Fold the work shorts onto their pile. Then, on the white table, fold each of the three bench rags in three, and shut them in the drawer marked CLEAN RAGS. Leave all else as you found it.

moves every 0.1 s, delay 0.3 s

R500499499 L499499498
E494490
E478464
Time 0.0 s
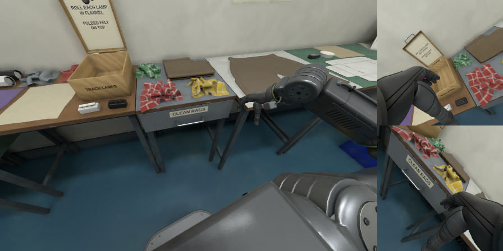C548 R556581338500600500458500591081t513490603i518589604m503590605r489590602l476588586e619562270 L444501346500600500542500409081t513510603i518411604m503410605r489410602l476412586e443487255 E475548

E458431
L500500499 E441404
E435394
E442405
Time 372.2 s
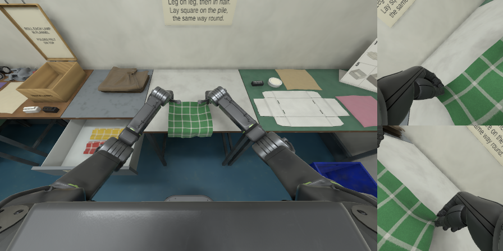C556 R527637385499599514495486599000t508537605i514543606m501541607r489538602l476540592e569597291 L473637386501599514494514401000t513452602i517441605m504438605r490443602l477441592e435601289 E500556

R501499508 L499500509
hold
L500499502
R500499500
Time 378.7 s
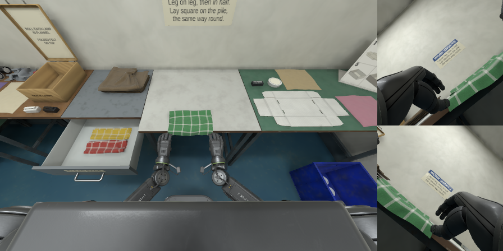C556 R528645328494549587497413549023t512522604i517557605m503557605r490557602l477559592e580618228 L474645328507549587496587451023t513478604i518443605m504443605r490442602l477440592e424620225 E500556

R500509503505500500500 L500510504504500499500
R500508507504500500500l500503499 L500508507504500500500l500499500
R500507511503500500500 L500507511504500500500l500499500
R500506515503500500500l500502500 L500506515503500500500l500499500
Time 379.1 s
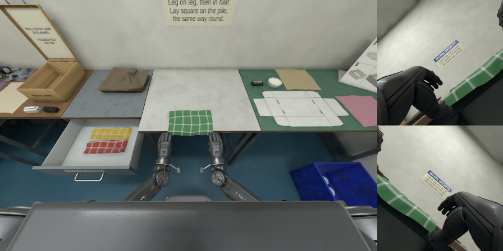C556 R528649329494546589497411546052t512507604i517572605m503572605r490572602l477573592e579619231 L474649329507546589497589454053t513493605i518428605m504428605r490428602l477428592e424621228 E500556

R500505517503500500500 L500505517502500500500l500498500
R500503519 L500503519502500500500
R500501520 L499501520
R500500521 L499500521
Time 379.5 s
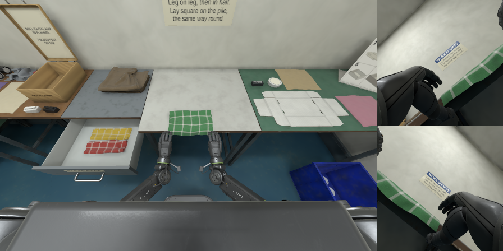C556 R528651332494542591497409542054t512506604i517573605m503573605r490574602l477576591e577620236 L474651333507542591497591458055t513495604i518427605m504427605r490426602l477426592e426622234 E500556

R500499521 L500499521
R500499518 L500499518
R500499514 L500499514
L500499508
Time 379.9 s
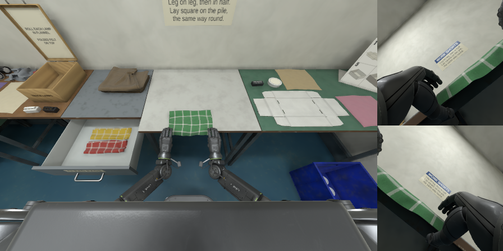C556 R528652339494541591497409541054t512506604i517573605m503573605r490574602l477575592e575620241 L474652339507541591497591459055t513495604i518427605m504427605r490426602l477425592e427622239 E500556

R500499504
hold
hold
hold
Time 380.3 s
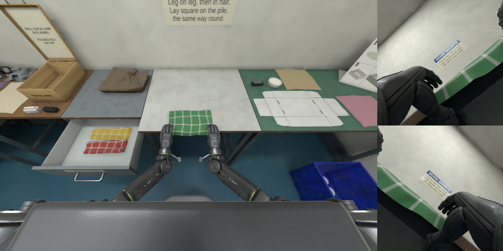C556 R528652343494541591497409541054t512506604i517573605m503573605r490574602l477575592e574620244 L474651344507541591497591460055t513495604i518427605m504427605r490426602l477425592e428622242 E500556

R500499497t500506500i500494500m500495500r500495500l500495500 L500499497t500495500i500506500m500505500r500505500l500504500
R500498494 L500498495
R500497492i500494500m500495500r500495500l500496500 L500498493t500495500i500506500r500505500l499504500
R500497492t500504500i500495500m500495500r500495500l500496500 L500497492t500495500i500505500m500505500r500505500l499504500
R500497493t500504500i500495500m500495500r500495500l500495500 L500497492t500496500i500505500r500505500l500504500
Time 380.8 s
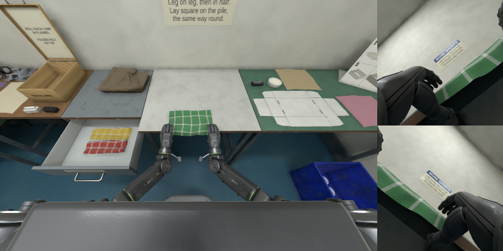C556 R528651344494541591497409541049t512509604i517570605m503570605r490571602l477572592e575620243 L474651344507541591497591459050t513493604i518430605m504429605r490429602l478428592e428622242 E500556

R500497494501500500500t500504500i500495500m500495500r500495500 L500497493t500496500i500505500m500504500r500505500l500504500
R500497494t500504500i500496500m500495500r500495500l500496500 L500497494t500496500i500504500m500504500r500505500l500504500
R499497494t500504500i500496500m500495500r500495500l500495500 L500497494t500496500i500504500m500504500r500505500l500504500
R499496494t500504500i500496500m500495500r500495500 L500496494t500496500i500504500m500504500r500505500l500504500
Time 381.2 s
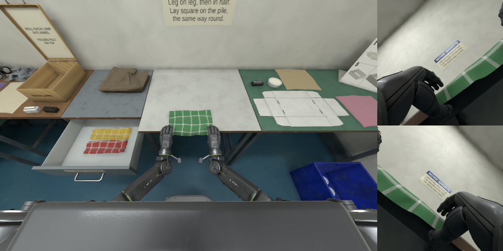C556 R528651341494541591497409541037t512514604i517563605m503564605r490565602l477566592e575620242 L474651342507541591497591459039t513487604i518437605m504435605r490435602l477433592e427622240 E500556

R500496494t500504500i500496500m500495500r500495500l500496500 L500496494t500496500i500504500m500504500r500505500l500504500
R500496494t500504500i500496500m500495500r500495500l500495500 L500496495t500496500i500504500m500504500r500505500l500504500
R500497495t500504500i500496500m500495500r500495500l500495500 L500496496t500496500i500504500m500504500r500505500l500504500
R499496496t500504500i500496500m500495500r500495500l500495500 L500497496t500495500i500504500m500504500r500505500l500505500
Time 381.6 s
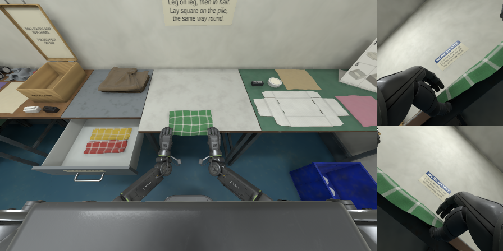C556 R528650340494540591497409540027t512518604i517558605m503558605r490559602l477561592e576620240 L474650340507541591497591459030t513483605i518442605m504440605r490441602l477438592e427622238 E500556

R499496496t500505500i500496500m500495500r500495500l500495500 L500497496t500495500i500504500m500504500r500505500l500505500e502501494
Ri500496500m500495500r500495500l500495500 L501497496t500495500i500504500m500504500r500505500l500505500
R500497497t500505500i500496500m500495500r500495500l500495500 L501496496t499495500i500504500m500504500r500505500l500506500
R500497497t500505500i500496500m500495500r500495500l500495500 Lt499495500i500504500m500504500r500505500l500506500
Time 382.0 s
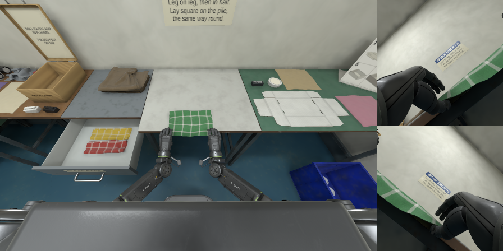C556 R528649338494540591497409540017t513523605i517553605m503552605r490553602l477555592e577620239 L474649339507541591497591459020t513478605i518447605m504445605r490447602l477443592e426622237 E500556

R500497497t500505500i500496500m500495500r500495500l500495500 L500497498t500495500i500504500m500504500r500505500l500506500
Rt500505500i500495500m500494500r500495500l500494500 L500498498t500495500i500505500m500504500r500505500l500506500
R499498498t500505500i500495500m500494500r500495500l500494500 L500498498t500495500i500505500m500504500r500506500l500506500
Rt500505500i500495500m500494500r500495500l500494500 Lt500495500i500505500m500504500r500506500l500506500
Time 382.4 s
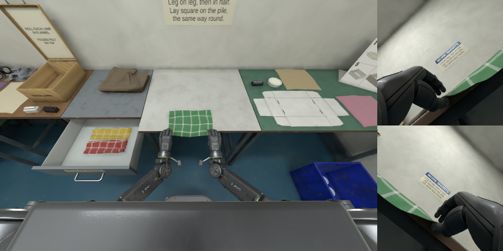C556 R528648338494540591497409540006t513528605i517549605m503546606r490547602l477549592e577620238 L475648338507541591497591459009t512472605i518451605m504450605r490453602l477450592e427622236 E500556

Rt500506499i500494499r500495500l500495500 Lt500495499i500505499m500504500l500506500
R500499499t500508499i500493498 Lt500493499i500506498m500505500
Rt500507498i500496499m501496498 L500499499t500493499i500506498m500505500
Rt501514496i500494498m501494497 Lt500497499i500501499m500506499
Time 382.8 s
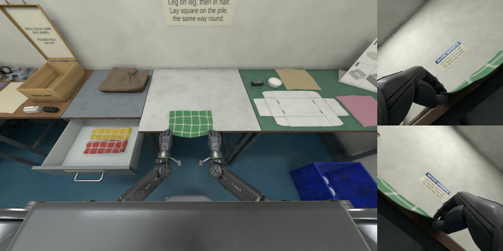C556 R527648337494540591497409540000t512530606i517545606m503541607r490541602l476542592e577620238 L475648338507541591497591459001t513468605i518456606m504454605r490460603l477457592e427622235 E500556

Rt502520493i499490496m501493496 Lm500507499
Rt502521492i499489496m501493496 Lt500489497i499505499m500504498
Lt501483494i499508497m500504497
Rm501493496 Lt502478492i499511496m501504496
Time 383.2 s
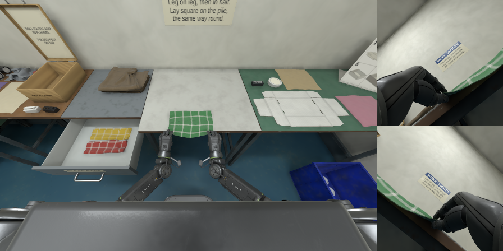C556 R527648337494540591497409540000t513530606i518544606m503541607r490538602l476540592e577620238 L475647338507541591497591459000t513469606i518456606m503456607r490461603l477460592e426622235 E500556

hold
Li498510496
Rt501520493
hold
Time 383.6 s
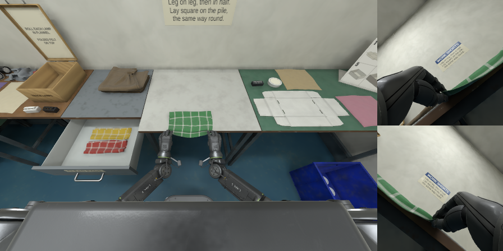C556 R528648337494540591497409540000t514532605i519543606m503540606r490538602l476540592e577620238 L475647338507541591497591459000t513466605i519456606m503456606r490461603l477460592e426622235 E500556

hold
Ri498489496
R500498500499500500500t501520492 L500498499499499500500
R500495501496500500500 L500495501496499501500
R501491503493500500500 L500491502493499501500
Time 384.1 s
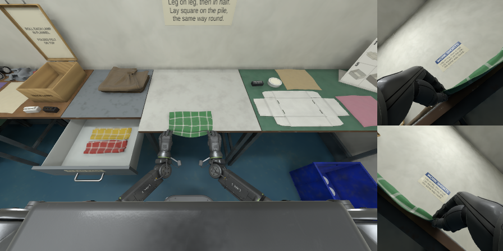C556 R528648337494540591497409540000t514533606i519544606m503540606r490538602l476540592e577620238 L475647338507541591497591459000t513466605i517455606m504456606r490461603l477460592e426622235 E500556

R501486506488501500500 L500486505488499501500
R501482509483501499500 L500482507484498501500
R501479511481501499500 L500480509481498501500e530504478
R501478513480500499500 L499478510481499501500e528503486
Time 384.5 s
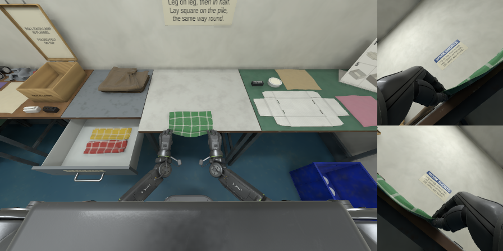C556 R528646338495547588497412547000t514533606i520543606m503539606r490538602l476540592e578620236 L475646339505547588497588453000t513466605i517455606m504456606r490461603l477460592e428622233 E500556

R501478514481500499500e492502502 L499478512481500501500e510502504
R500480515480499499500e503499517 L500479514481501501500
R499483515480499499500e513495530 L501483516480501501500
R498487516479499499500 L501488516478501501500
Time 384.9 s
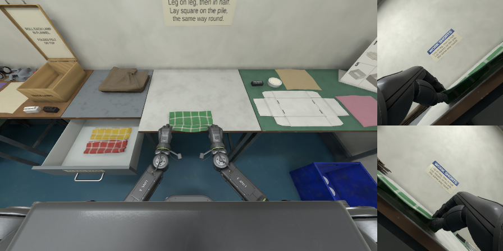C556 R529640343497565576498424565000t514533606i520543606m503539606r490538602l476540592e574621233 L474640342503564576497576436000t513466605i517455606m504456606r490461603l477460592e435623228 E500556

R498490515478499499500 L501491516478501501500
R499492515478499498500 L501492515478501501500
R499493515478499498500 L501493515478501501500
R500493516479499499500 L501494516478501501500
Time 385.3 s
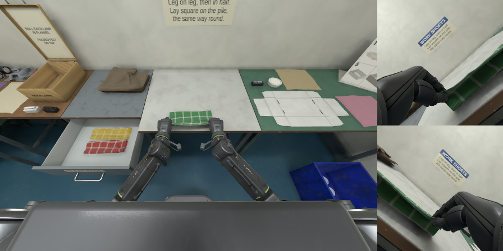C556 R529636347497580560497440580000t514533606i520543606m503539606r490538602l476540592e578619243 L474636347502580560497560420000t513466605i517455606m504456606r490461603l477460592e429622240 E500556

R499495517479499499500 L500495517478501501500
R499496518479499499500 L500496517478501501500
R499498519479500499500 L500497518479501501500
R499499519478500499500 L501499518479500501500
